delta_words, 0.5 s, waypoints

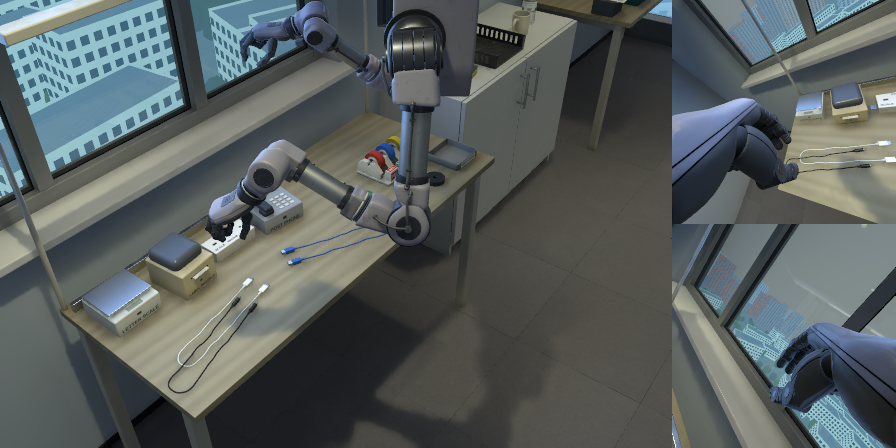R -275 838 1837, -49 87 5, -86 -50 8, 28, tips 15 25 124, 22 68 126, 5 68 125, -11 40 66, -27 38 60. L -275 970 1201, -1 100 5, 100 2 -7, 29, tips 15 -25 124, 22 -69 126, 5 -69 125, -11 -40 66, -27 -38 60. Base. Camera 1339, -3 62 78, 100 4 0

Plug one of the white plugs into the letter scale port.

R right 0 tipaway 0 open 1t500500500i500500500m500500500r500500500l500499500 L right 0 tipaway 0 open 1t500501500i500500500m500500500r500500500l500500500 B481510350
